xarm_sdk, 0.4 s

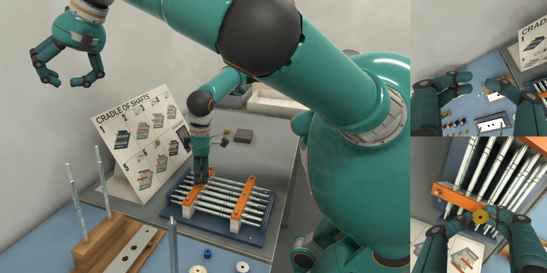R 426 164 87, 1 0 -100, -49 87 -1, 19, tips 0 -17 144, 12 18 146, -12 19 146. L 615 410 411, 51 10 -86, -43 -83 -35, 19, tips 0 18 129, 12 -17 131, -12 -17 130. Base. Camera 153 796 554, 34 -83 -43, -93 -38 1
right.set_servo_cartesian([426.0, 164.5, 86.6, -179.5, 0.5, -150.6])
right.set_gripper_position(126)
right.move_thumb(0.0, -17.2, 143.9)
right.move_index(11.5, 18.5, 145.5)
right.move_middle(-11.5, 18.8, 145.9)
left.set_servo_cartesian([615.0, 410.1, 410.6, -158.0, -22.4, -35.9])
left.set_gripper_position(125)
left.move_thumb(0.0, 18.4, 129.4)
left.move_index(11.5, -17.5, 130.6)
left.move_middle(-11.5, -16.9, 130.5)
base.move(0.0, 0.0, 0.0)

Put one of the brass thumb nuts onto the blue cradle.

right.set_servo_cartesian([423.0, 163.3, 84.6, -180.0, 0.8, -204.1])
right.set_gripper_position(29)
right.move_thumb(0.0, 10.0, 129.8)
right.move_index(11.5, -6.3, 134.7)
right.move_middle(-11.5, -8.1, 133.9)
left.set_servo_cartesian([615.3, 410.2, 410.7, -158.0, -22.4, -35.9])
left.set_gripper_position(126)
left.move_thumb(0.0, 18.6, 129.5)
left.move_index(11.5, -17.6, 130.5)
left.move_middle(-11.5, -17.1, 130.5)
base.move(0.0, -0.1, 0.0)
